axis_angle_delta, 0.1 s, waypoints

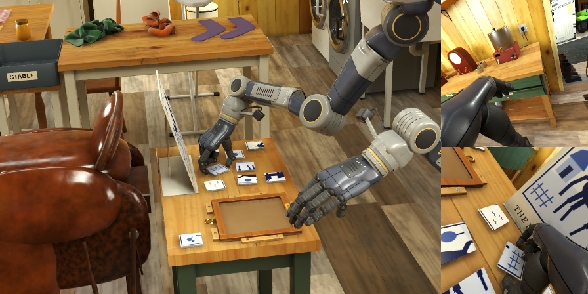R 450 -534 6, 0 0 -100, 97 23 0, 38, tips 15 10 115, 15 83 115, 6 44 74, -10 40 66, -21 39 59. L 512 149 234, 30 -26 -92, -95 -13 -28, 96, tips 15 12 123, 21 -106 124, 4 -106 125, -13 -107 122, -28 -104 102. Base. Camera 1104 1203 931, -33 -85 -42, -93 38 -4

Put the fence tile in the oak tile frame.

right position: -0.1 0.0 -0.3; rotation: 0.47 -0.88 0.03 0.2; gripper: 3.2; thumb: 0.1 0.5 -0.7; index: 0.1 -0.4 -0.7; middle: 0.0 0.0 0.0; ring: 0.0 0.0 0.0; little: 0.0 0.0 0.0
left position: -0.1 0.0 0.1; rotation: -0.40 -0.92 0.03 0.1
base: 0.0 0.0 0.0
